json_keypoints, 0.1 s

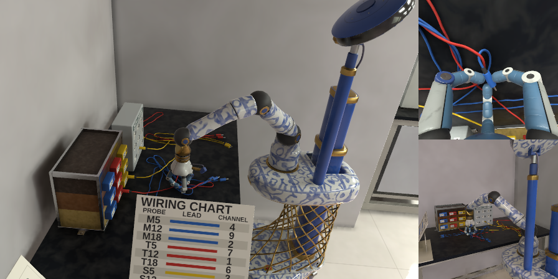R 573 186 26, 0 -2 -100, 79 62 -1, 15, tips 0 -15 132, 15 7 133, -13 6 132. Base. Camera 710 1411 990, -17 -85 -50, -99 15 7
{"arm": {"points": [572.2, 187.6, 146.3, 559.0, 174.9, 26.5, 586.1, 196.3, 26.2], "thumb": [0.0, -15.1, 131.7], "index": [14.7, 7.3, 133.3], "middle": [-13.1, 5.8, 132.2]}, "base": [0.0, 0.0, 0.000]}

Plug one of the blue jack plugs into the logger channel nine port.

{"arm": {"points": [599.4, 191.6, 130.8, 593.2, 184.0, 10.8, 608.8, 196.6, 10.9], "thumb": [0.0, -13.1, 130.6], "index": [8.2, 4.5, 129.7], "middle": [-8.5, 5.5, 129.8]}, "base": [0.1, 0.0, 0.000]}
